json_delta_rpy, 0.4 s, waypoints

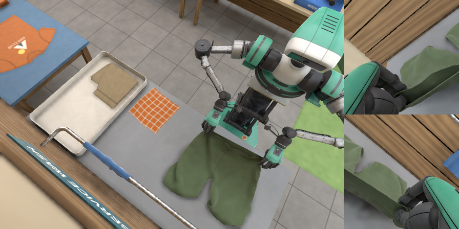R 517 -190 157, 31 4 -95, 95 8 31, 0, tips 16 49 121, 20 60 127, 3 56 125, -13 51 122, -28 53 109. L 516 142 161, 31 1 -95, -95 -4 -31, 0, tips 13 -49 121, 22 -54 125, 2 -55 125, -12 -48 122, -27 -50 109. Base. Camera 992 -212 1234, -37 -18 -91, -56 83 6

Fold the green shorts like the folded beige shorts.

{"right": {"position": {"x": -1.5, "y": -1.8, "z": 0.6}, "rotation": {"roll": 0.1, "pitch": -0.4, "yaw": -0.2}, "thumb": {"thumb_x": 4.6, "thumb_y": 26.7, "thumb_z": -16.3}, "index": {"index_x": -0.7, "index_y": -26.1, "index_z": -11.4}, "middle": {"middle_x": 1.2, "middle_y": -8.1, "middle_z": -4.4}, "ring": {"ring_x": 0.0, "ring_y": 0.9, "ring_z": 0.0}, "little": {"little_x": 0.1, "little_y": 0.0, "little_z": 0.0}}, "left": {"position": {"x": -0.8, "y": 1.2, "z": 0.6}, "rotation": {"roll": -0.1, "pitch": -0.7, "yaw": 0.1}, "thumb": {"thumb_x": 6.4, "thumb_y": -27.1, "thumb_z": -17.2}, "index": {"index_x": -3.3, "index_y": 21.1, "index_z": -10.7}, "middle": {"middle_x": 2.3, "middle_y": 12.1, "middle_z": -6.2}, "ring": {"ring_x": 0.1, "ring_y": -0.9, "ring_z": 0.1}, "little": {"little_x": 0.2, "little_y": -0.9, "little_z": 0.0}}, "base": {"forward": -61.2, "left": 0.0, "turn_left": 0.1}}
